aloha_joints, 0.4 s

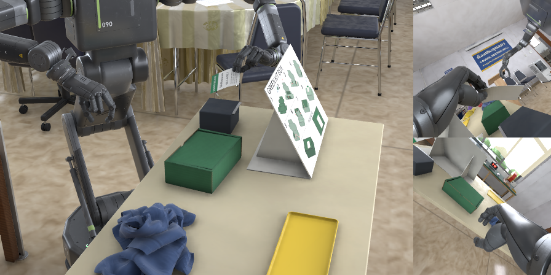R joints 85 68 -92 114 86 -36 -2, 458 -201 184, 12 13 -98, 66 73 17, 38, tips 15 20 124, 24 74 125, 6 73 125, -10 40 66, -22 39 60. L joints 56 87 -94 95 20 74 45, 339 315 197, 29 -84 -47, -15 44 -88, 0, tips 15 -42 123, 23 -52 125, 5 -53 125, -10 -43 56, -22 -42 51. Torso joints 314. Base. Camera 1893 -609 869, -79 41 -46, 46 89 0
[0.986, 1.512, -1.648, 1.657, 0.347, 1.287, 0.779, 0.00, 0.015, -0.042, 0.123, 0.023, -0.052, 0.125, 0.005, -0.053, 0.125, -0.010, -0.043, 0.056, -0.022, -0.042, 0.051, 1.476, 1.192, -1.614, 1.996, 1.493, -0.624, -0.039, 0.40, 0.015, 0.020, 0.124, 0.024, 0.074, 0.125, 0.006, 0.073, 0.125, -0.010, 0.040, 0.066, -0.022, 0.039, 0.060, 0.314, 0.000, 0.000, 0.000]

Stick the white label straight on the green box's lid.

[0.987, 1.512, -1.647, 1.660, 0.346, 1.282, 0.780, 0.00, 0.015, -0.053, 0.119, 0.022, -0.045, 0.123, 0.006, -0.048, 0.122, -0.010, -0.043, 0.056, -0.022, -0.042, 0.051, 1.475, 1.193, -1.614, 1.993, 1.499, -0.623, -0.046, 0.40, 0.015, 0.020, 0.124, 0.024, 0.074, 0.125, 0.006, 0.073, 0.125, -0.010, 0.040, 0.065, -0.021, 0.039, 0.060, 0.314, 0.013, -0.058, 0.123]
